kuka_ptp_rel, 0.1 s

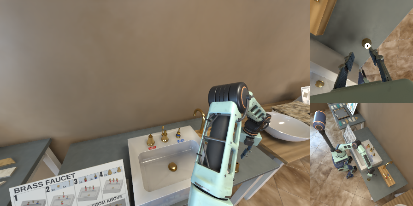R joints 39 48 -36 87 32 57 -45, 290 -493 146, 0 2 -100, -63 -77 -2, 56. Torso joints 323. Base. Camera 7 110 764, 83 -24 -51, -28 -96 0

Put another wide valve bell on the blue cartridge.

PTP_REL {A1 1.27, A2 1.32, A3 0.65, A4 -0.75, A5 0.61, A6 -0.68, A7 -0.63}
